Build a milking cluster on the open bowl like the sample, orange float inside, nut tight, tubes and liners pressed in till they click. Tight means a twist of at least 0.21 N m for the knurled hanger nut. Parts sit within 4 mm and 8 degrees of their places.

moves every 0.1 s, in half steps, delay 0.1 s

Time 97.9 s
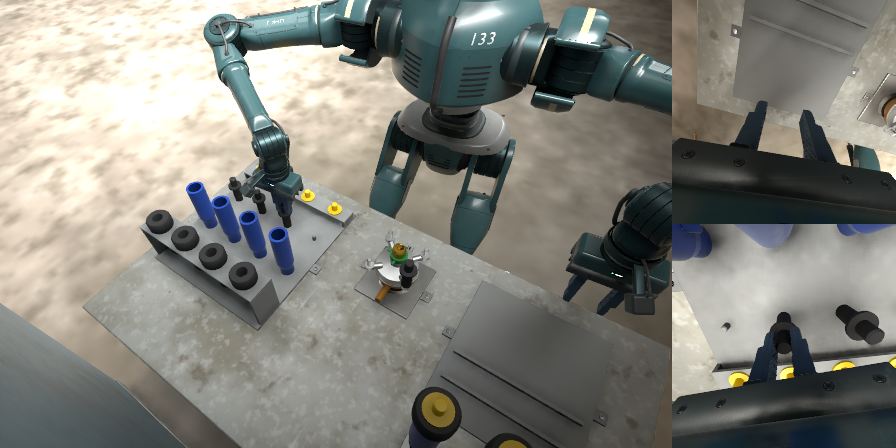C550 R457687413500600500411500546016e428606477 L595651327500600500413500550040e659595366

hold
R500476500e498482506
R505450498e499480508
R521436489e497476497
R539438481e499480474
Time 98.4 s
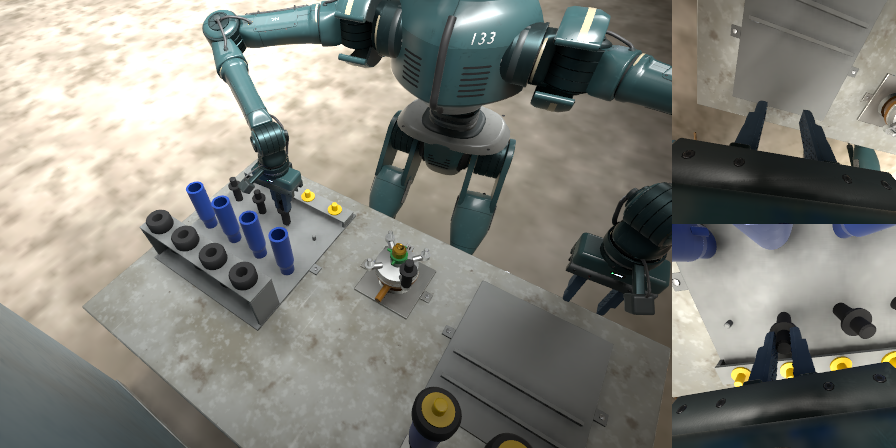C550 R457683413500600500411500546016e428603478 L595651327500600500413500550040e659595366

R563444468
R582452458
R592464454
R595466453
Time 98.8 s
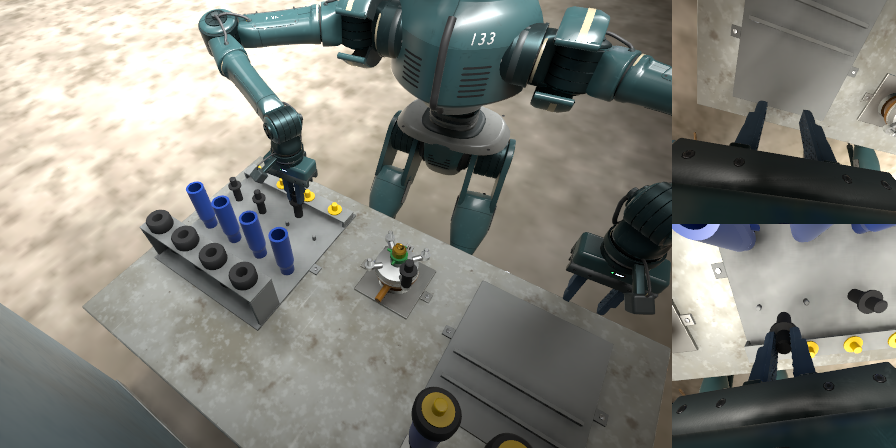C550 R470671407500600500411500546016e429600468 L595651327500600500413500550040e659595366

R597466453
R597466453
R595468453e542480400
R595468453
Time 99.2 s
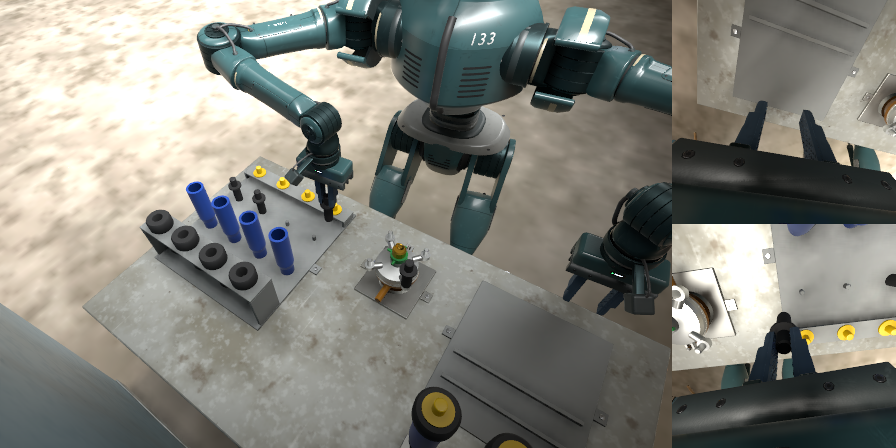C550 R490664398500600501411499546016e434598447 L595651327500600500413500550040e659595366

R596466451498500499500
R595466453
R595468453
R597472453
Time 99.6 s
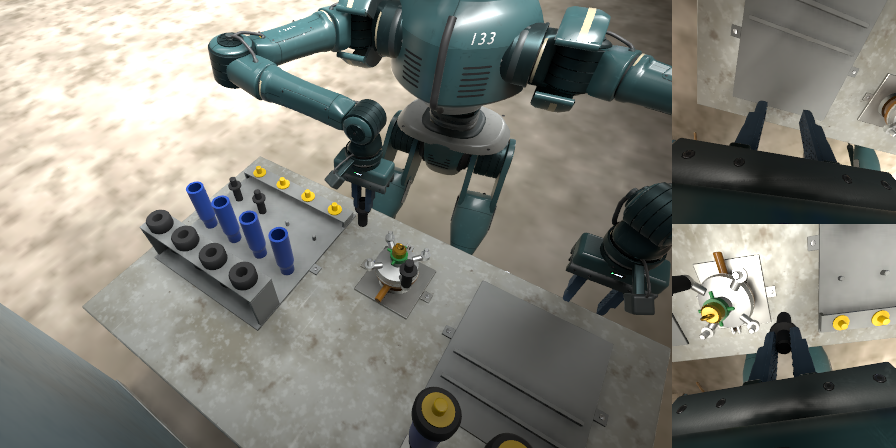C550 R510657388500600500411500546016e446594428 L595651327500600500413500550040e659595366

R599478452
R597486453
R587498456
R574512464
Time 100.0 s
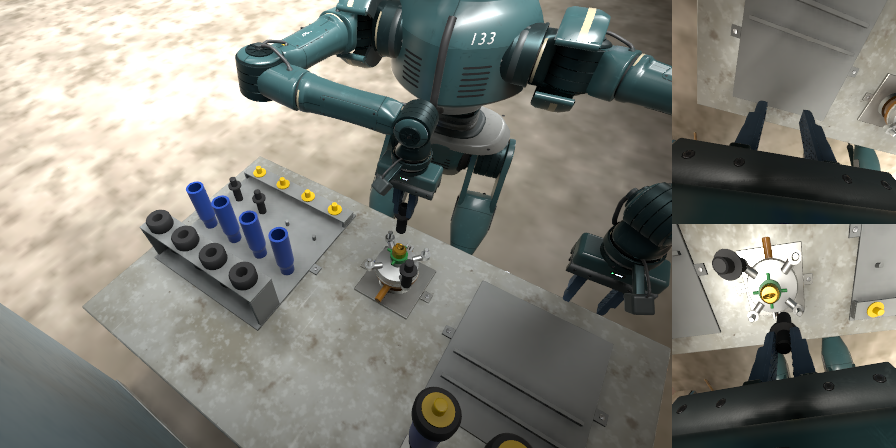C550 R530652379500600501411499546016e463592412 L595651327500600500413500550040e659595366

R550528476
R527536487
R510526495
R503510499
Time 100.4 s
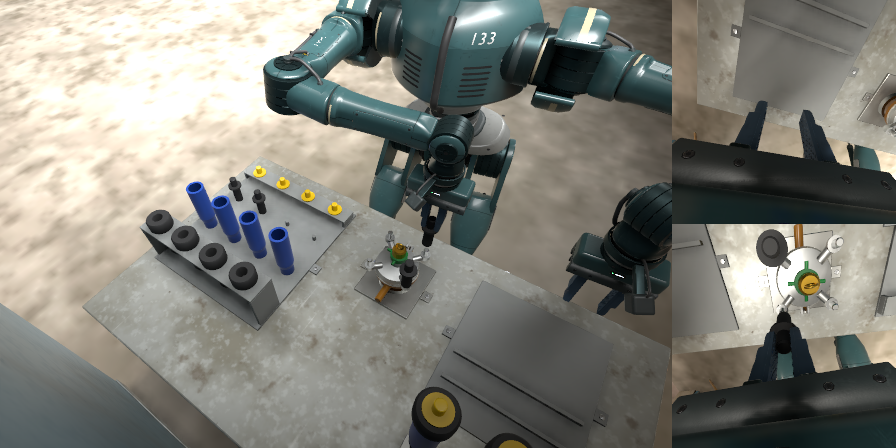C550 R542657374500600500411500546016e474595406 L595651327500600500413500550040e659595366

hold
hold
R497512501501500498500
R497522503
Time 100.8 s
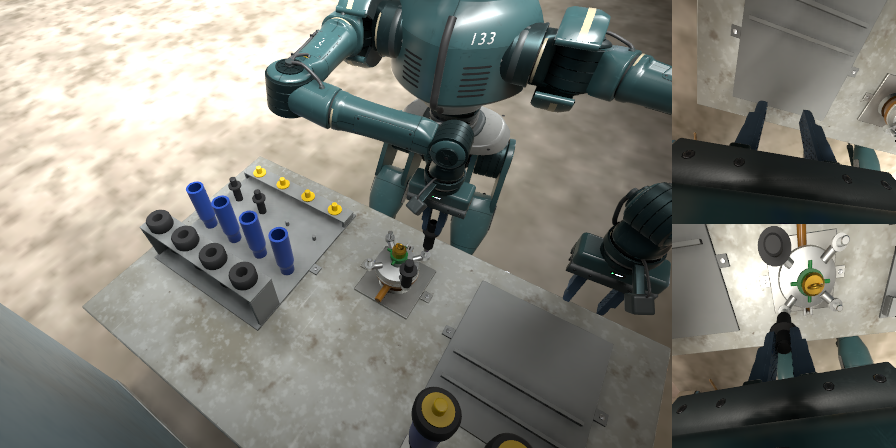C550 R542659373500600500411500546016e474596406 L595651327500600500413500550040e659595366

R499524502501500498500
R500520500
R500518500
R500522500
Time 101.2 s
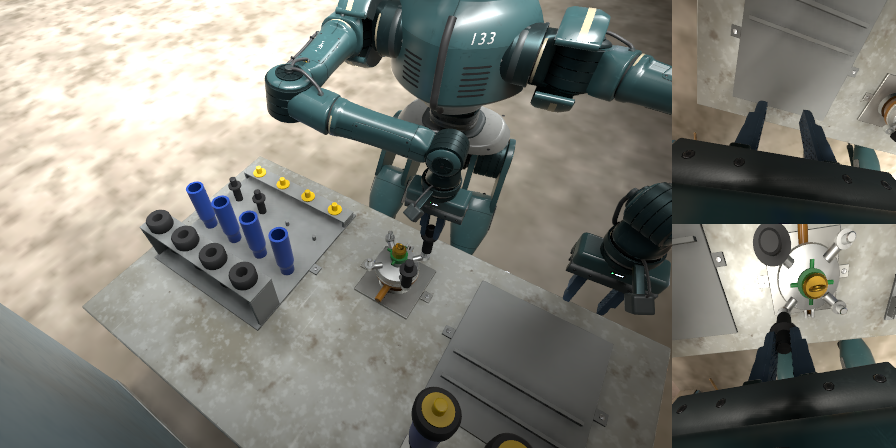C550 R542663374501600501411501546016e473599406 L595651327500600500413500550040e659595366

R500522500
R500522500
R500522500
R500528500
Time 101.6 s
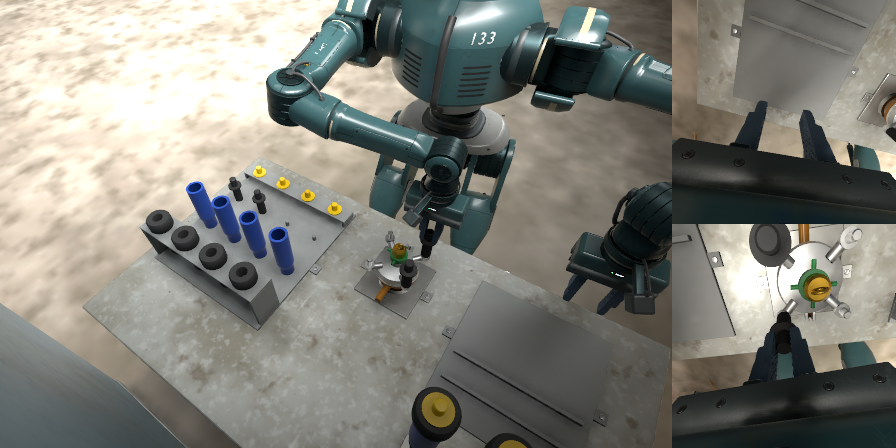C550 R542666374501600500411501546016e474601406 L595651327500600500413500550040e659595366

R500530500
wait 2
R499520502
R499512502
R499504502 L501500498
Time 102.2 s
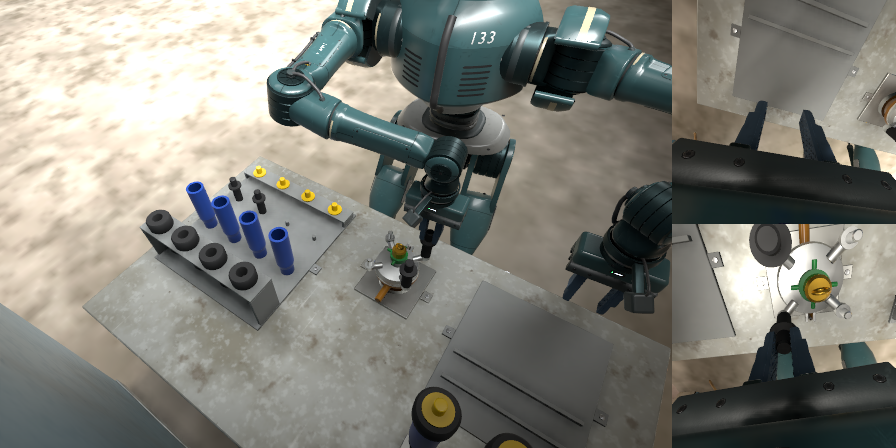C550 R542667374501600500411501546016e474601406 L595651327500600500413500550040e659595366

R500498500
R500496500
hold
hold
R500500500500500500500
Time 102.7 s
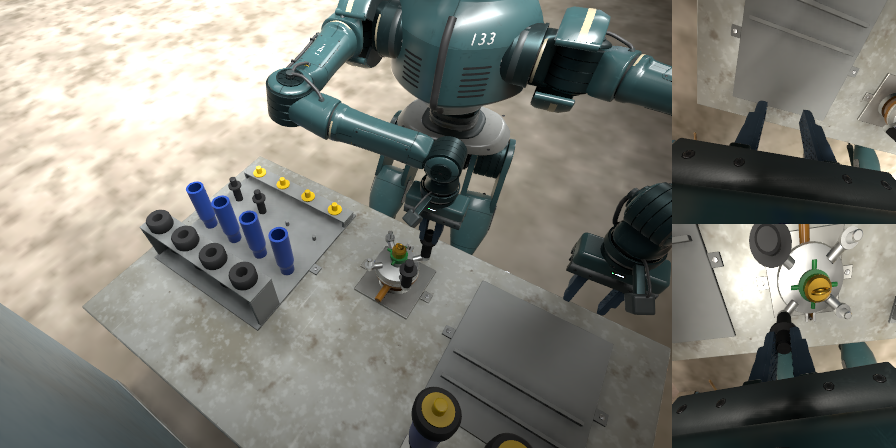C550 R542667374501600500411501546016e473601406 L595651327500600500413500550040e659595366

hold
hold
hold
R500500500500500500512
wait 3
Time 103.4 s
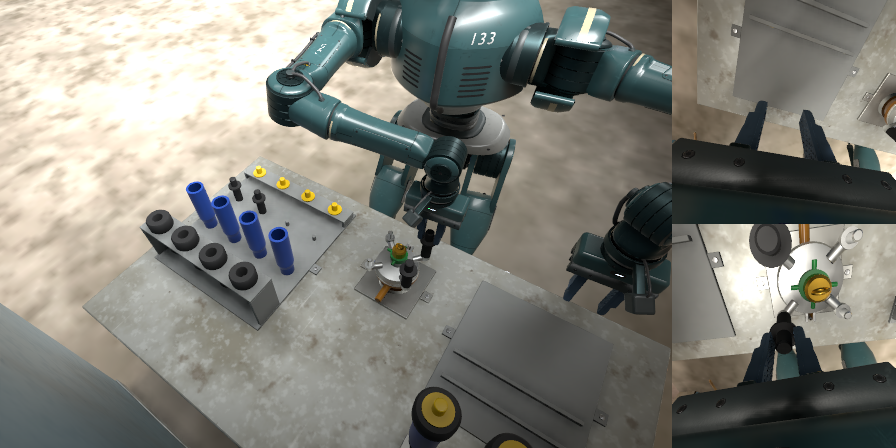C550 R542666374501600500411501546028e474601406 L595651327500600500413500550040e659595366

hold
hold
R500474500
R499448502
R492438505
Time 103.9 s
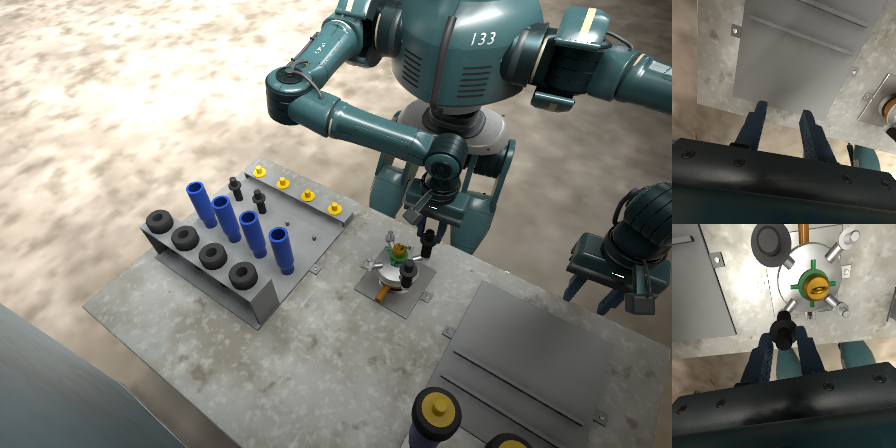C550 R542663373501600500411501546028e473600406 L595651327500600500413500550040e659595366

R476450512
R450468526
R426486538500500500503
R409504547
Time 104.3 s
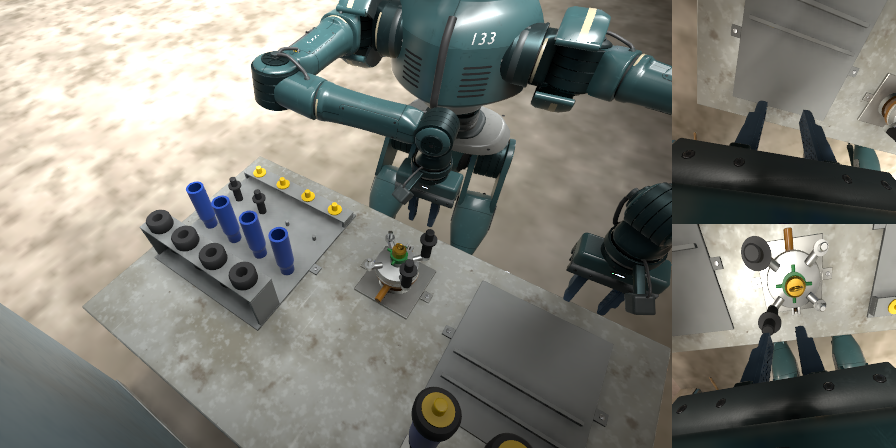C550 R534654377501600500411501546028e468594409 L595651327500600500413500550040e659595366

R404514549
R404518551502500501500
R404518551502500501505
R404520551
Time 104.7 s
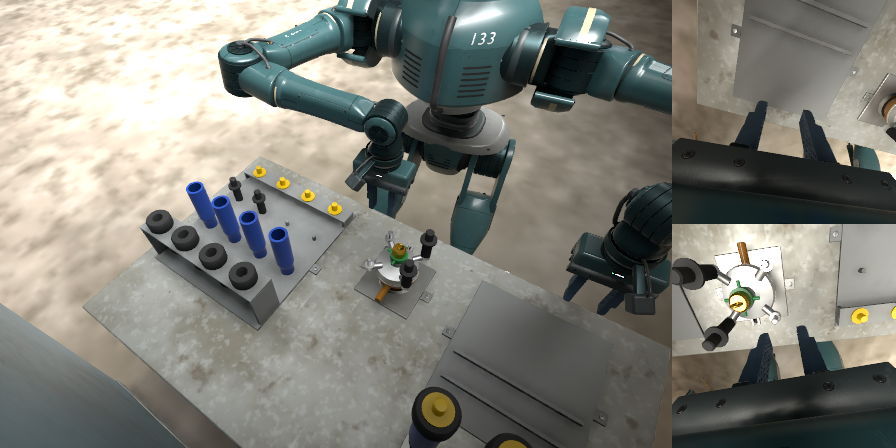C550 R515657387501600500411501546033e450595422 L595651327500600500413500550040e659595366

R403520553
R404520551
R404518551e453502602
R402520550
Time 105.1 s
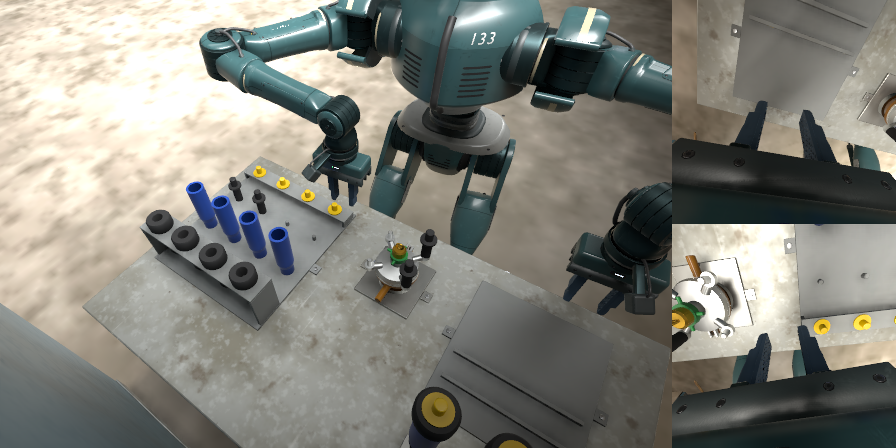C550 R494661398502600500411501546033e436598442 L595651327500600500413500550040e659595366

R402518550501500503503
R403520553
R404520551500500500504
R404520551500500500500
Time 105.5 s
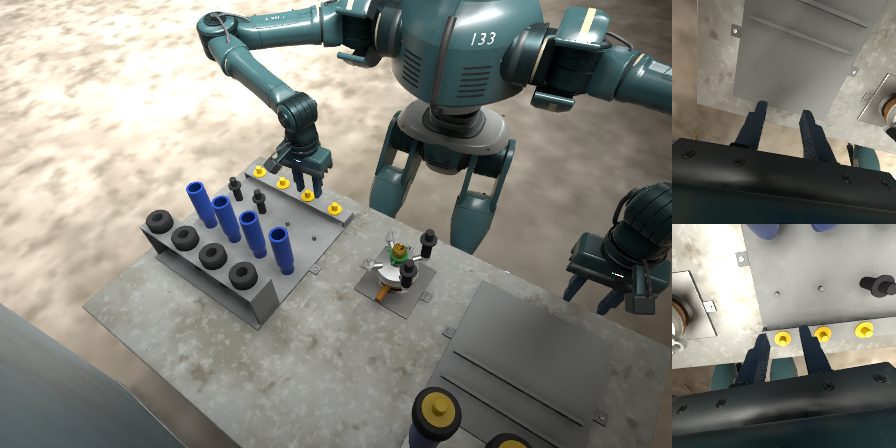C550 R474665408501600500411501546038e429599465 L595651327500600500413500550040e659595366

R402518550
R404518551
R406520550
R414526546
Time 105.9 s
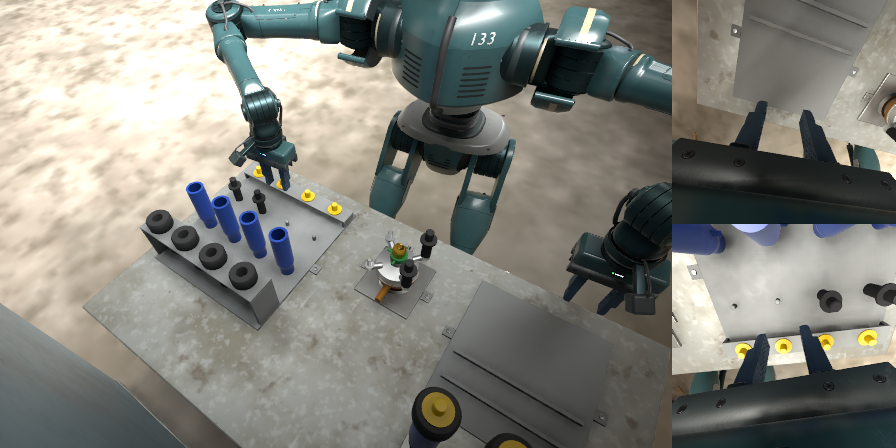C550 R453669418501600500411501546038e429600486 L595651327500600500413500550040e659595366

R426530538501500503503
R447538527
R468538518
R486526508500500500500
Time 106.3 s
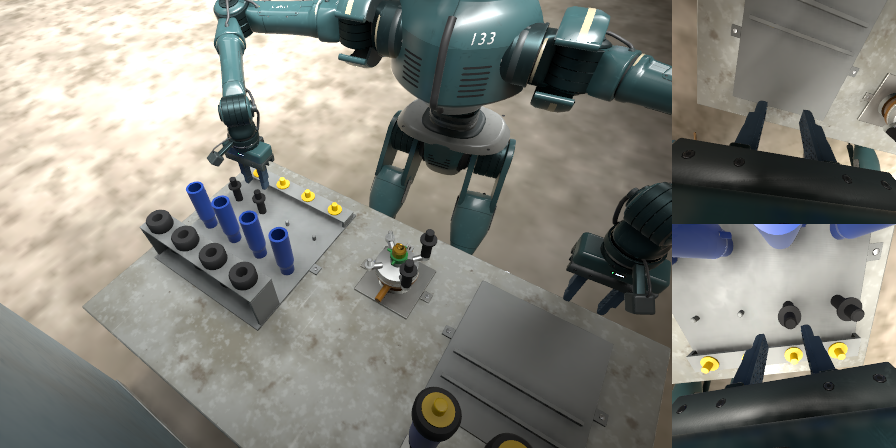C550 R440675425500600500411500546041e431601497 L595651327500600500413500550040e659595366

R495510502
hold
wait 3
R501512498500500500497
R499524497500500500492
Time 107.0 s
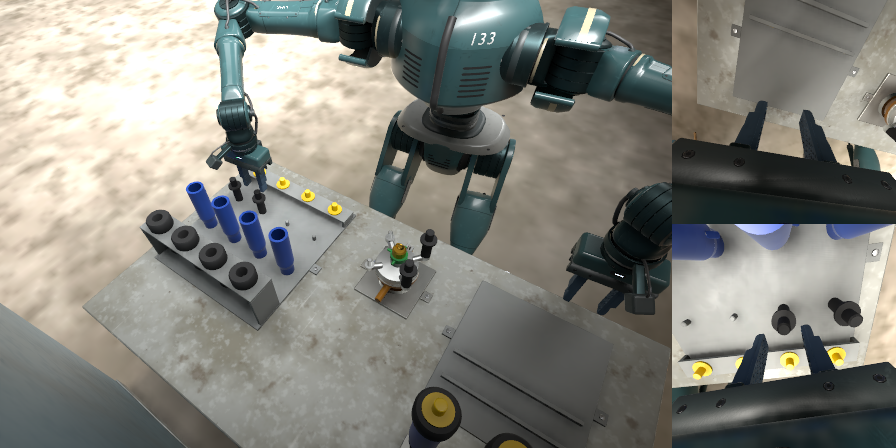C550 R438678426500600500411500546041e431602498 L595651327500600500413500550040e659595366

R498534499
R498534499500500500486
R500532500
R500528500
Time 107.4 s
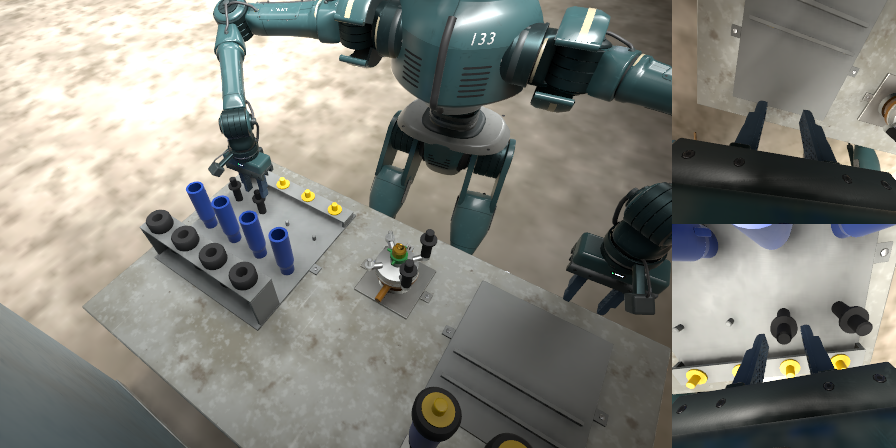C550 R438684425500600500411500546036e431603496 L595651327500600500413500550040e659595366

R500518500e497496492
hold
hold
R501500503500500500481
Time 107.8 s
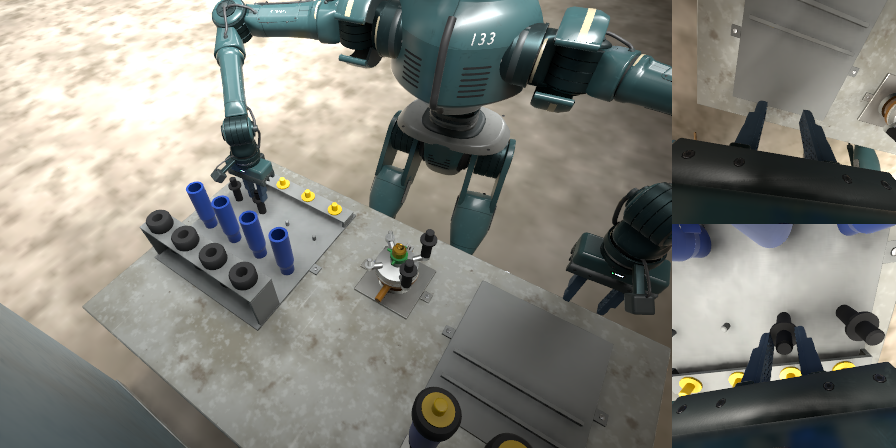C550 R438688425500600500411500546027e430603494 L595651327500600500413500550040e659595366

hold
hold
hold
hold
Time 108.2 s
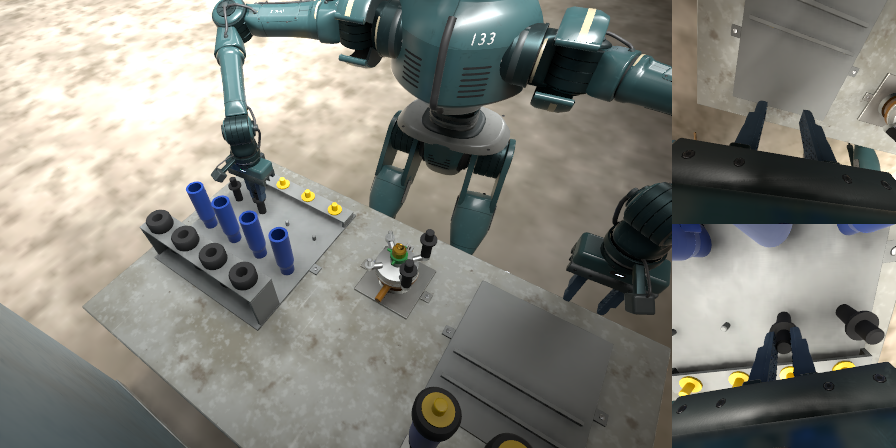C550 R438688425500600500411500546016e430603494 L595651327500600500413500550040e659595366

hold
R501478498
R503454497
R516440485
R532442472
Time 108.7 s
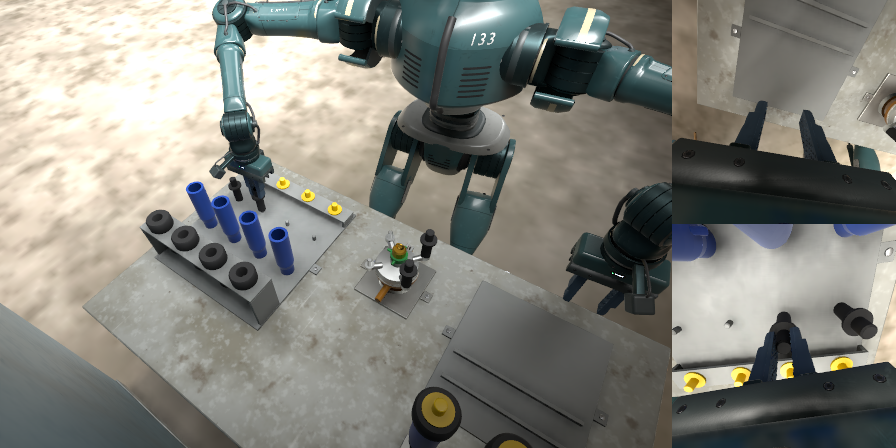C550 R439683425500600500411500547016e430602496 L595651327500600500413500550040e659595366

R554450454
R569458443
R579466434
R580470430
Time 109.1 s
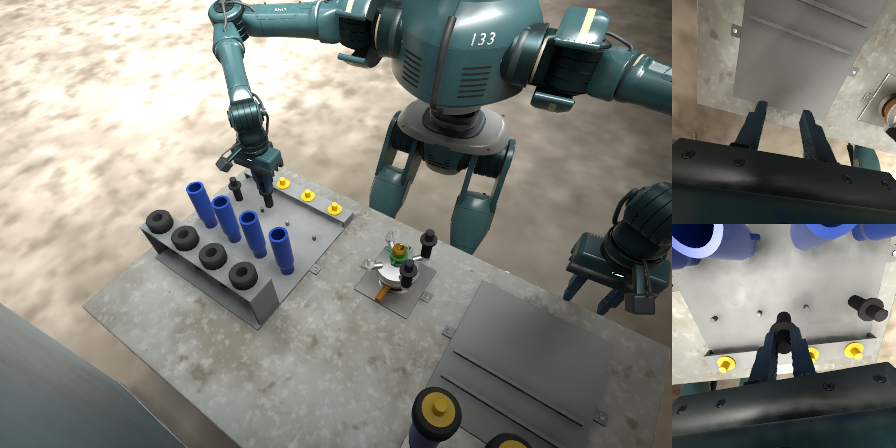C550 R449672417500600500411500546016e429601488 L595651327500600500413500550040e659595366

R581474432e497488401
R581474432e507484398
R581474432
R581474432
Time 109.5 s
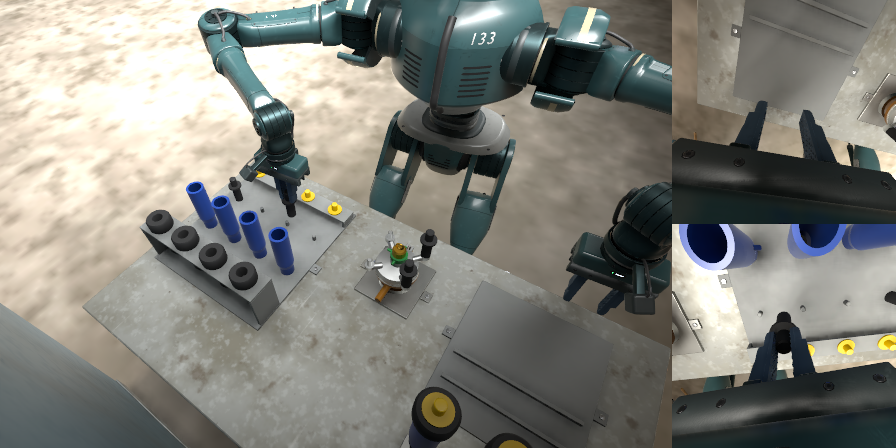C550 R466667403500600501411500546016e429599468 L595651327500600500413500550040e659595366

R581472432
R581474432
R581474432
R581474432
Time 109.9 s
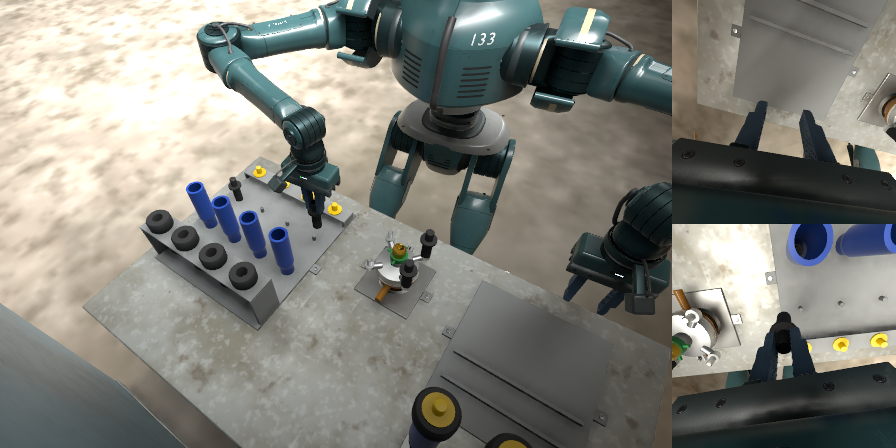C550 R483661390500600501411500546016e434597446 L595651327500600500413500550040e659595366

R581472432e555482412
R581476434
R575484439
R565498448
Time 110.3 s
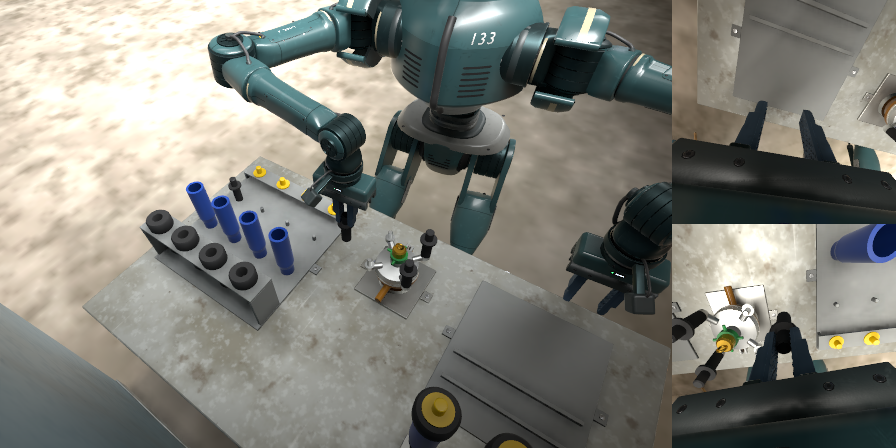C550 R500656376500600501411500546016e446594428 L595651327500600500413500550040e659595366

R545512461
R526524478
R510520491500500500500
hold
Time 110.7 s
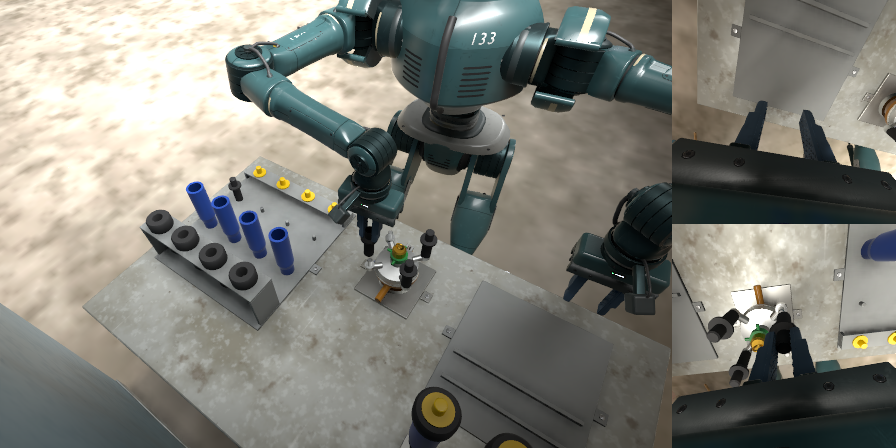C550 R510657368500600501411500546016e455596418 L595651327500600500413500550040e659595366

hold
hold
R498512499499500497500
R496522499
R498524499
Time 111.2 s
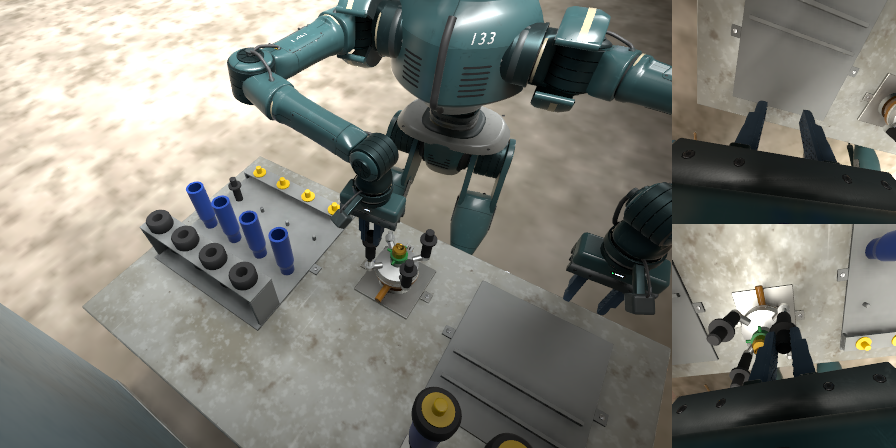C550 R511659367501600500411501546016e455597418 L595651327500600500413500550040e659595366

R500520500
R500520500
R500520500
R500522500
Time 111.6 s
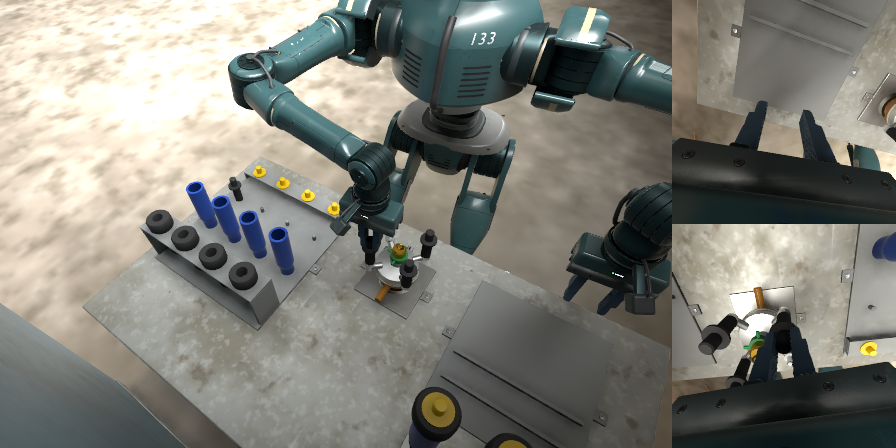C550 R510664367501600500411501546016e455599418 L595651327500600500413500550040e659595366

R500522500
R500522500
R500530500
hold
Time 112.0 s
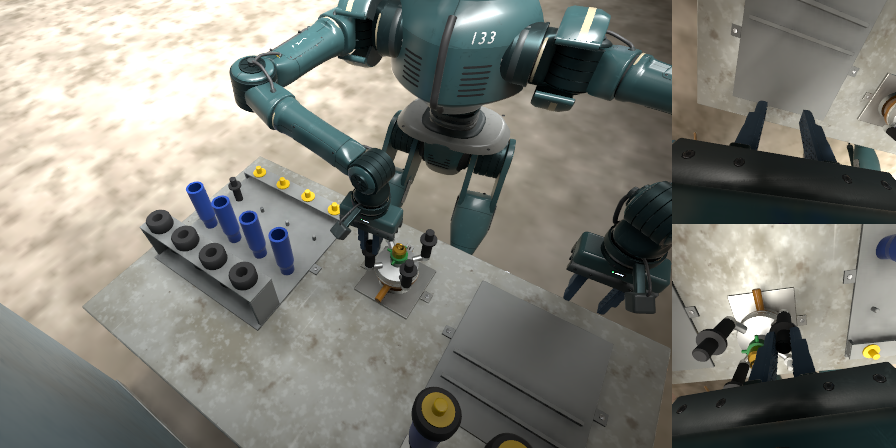C550 R510666367501600500411501546016e455601418 L595650327500600500413500550040e659595366

hold
hold
R500520500
R500512500
R500504500
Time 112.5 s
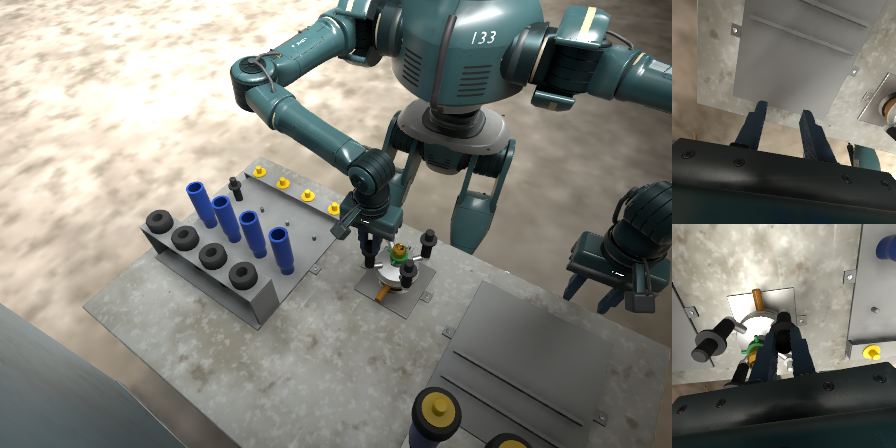C550 R510666367501600500411501546016e455601418 L595651327500600500413500550040e659595366

R500498500
R500496500
hold
hold
